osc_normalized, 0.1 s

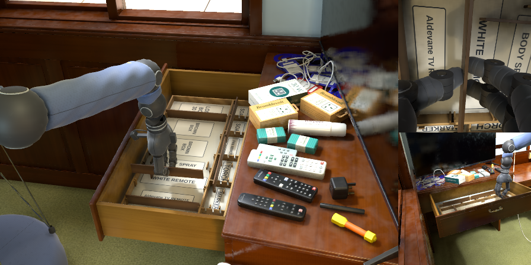R 760 -239 770, 5 11 -99, 31 94 12, 0, tips 0 -11 175, 15 9 177, -15 9 177. Base. Camera 807 -1457 1823, 4 79 -61, 99 -10 -7

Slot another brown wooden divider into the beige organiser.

[0.001, -0.018, -0.018, 0.002, 0.023, -0.005, 1.00, 0.000, 0.000, 0.000, 0.000, 0.000, 0.000, 0.000, 0.000, 0.000, 0.000, 0.000, 0.000]
